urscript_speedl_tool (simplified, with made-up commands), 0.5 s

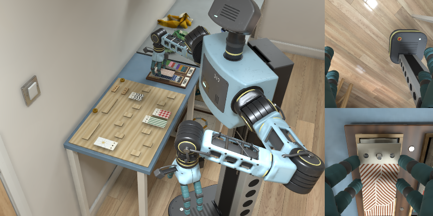R 0 1239 1687, 0 100 1, 35 -1 94, 45, tips 18 -30 130, 19 31 131, -19 31 131, -19 -30 131. L 78 892 633, 0 100 0, -35 0 94, 112, tips 19 66 131, 19 -66 131, -19 -66 131, -19 66 131. Base. Camera 1288, 1 67 74, 100 -2 0

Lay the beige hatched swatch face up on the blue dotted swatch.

right: speedl(in_tool([0.000, 0.000, 0.023, 0.00, 0.00, 0.00]), a=5)
right: rq_move(155)
right: set_thumb([0.000, -0.026, 0.005])
right: set_index([0.000, 0.043, 0.010])
right: set_middle([0.000, 0.043, 0.012])
right: set_ring([0.000, -0.041, 0.010])
left: speedl(in_tool([0.000, 0.000, 0.000, 0.00, 0.00, 0.00]), a=5)
left: rq_move(0)
left: set_thumb([0.000, 0.000, 0.000])
left: set_index([0.000, 0.000, 0.000])
left: set_middle([0.000, 0.000, 0.000])
left: set_ring([0.000, 0.000, 0.000])
set_base([0.000, 0.000, 0.000])
